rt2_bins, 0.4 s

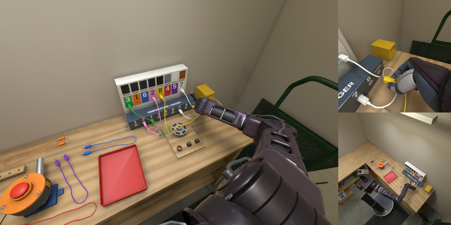R 477 -495 92, 60 3 -80, -11 -99 -12, 3, tips 14 28 104, 14 49 106, 6 38 53, -9 36 47, -19 35 43. Base. Head -37 46. Camera 114 -24 639, 56 -43 -71, -60 -80 1

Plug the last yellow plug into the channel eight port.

0 149 130 94 136 128 118 255 128 134 126 129 123 125 128 128 128 128 128 128 128 128 128 128 128 128 128 128
